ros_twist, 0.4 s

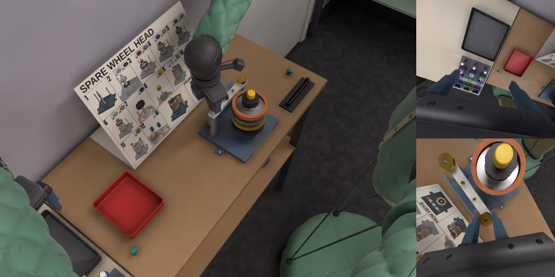R 610 64 1021, -7 -12 -99, -86 50 0, 28. L 709 593 1185, 0 0 -100, 0 -100 0, 110. Camera 298 659 1903, 26 -47 -84, -88 -47 -1

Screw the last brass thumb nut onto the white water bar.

right_twist: {linear: {x: -0.001, y: 0.001, z: -0.031}, angular: {x: 0.00, y: 0.00, z: 0.00}}
right_gripper: {position: 0.000}
left_twist: {linear: {x: -0.001, y: 0.000, z: 0.001}, angular: {x: 0.00, y: 0.00, z: 0.00}}
left_gripper: {position: 0.110}
